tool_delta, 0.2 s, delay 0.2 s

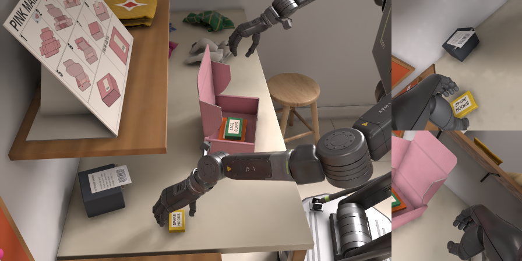R 151 778 1312, -26 97 -4, -95 -26 -17, 34, tips 15 22 124, 21 71 125, 4 72 125, -12 73 122, -27 74 109. L -74 912 691, 0 100 0, 100 0 5, 63, tips 15 -8 125, 21 -86 126, 4 -86 125, -12 -87 122, -27 -88 109. Base. Camera 1750, -2 66 75, 100 2 0

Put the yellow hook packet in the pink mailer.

R500500500500500500501t500500500i500499500m500500500r500500500l500500500 L500500521500500500501t500500500i500500500r500500500l500500500 B500500500
